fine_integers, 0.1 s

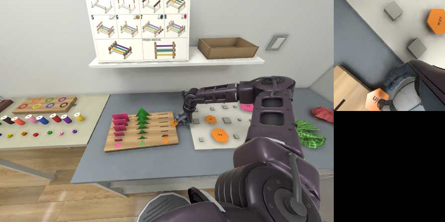R 446 -289 35, 25 64 -72, -27 -67 -69, 25, tips 13 21 104, 20 59 105, 5 59 105, -9 34 55, -18 33 50. Base. Head -28 47. Camera 121 -40 557, 60 -32 -73, -47 -88 0
44562,-28936,3459,-23418,4486,-1756,2478,1274,2144,10417,1974,5895,10519,543,5868,10514,-851,3381,5506,-1807,3307,4969,0,0,0,-4893,8188

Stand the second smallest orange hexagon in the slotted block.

44554,-28922,3451,-23419,4492,-1747,2467,1270,1955,10426,1974,5806,10535,543,5844,10555,-851,3380,5586,-1711,3279,4983,0,2,0,-4909,8191
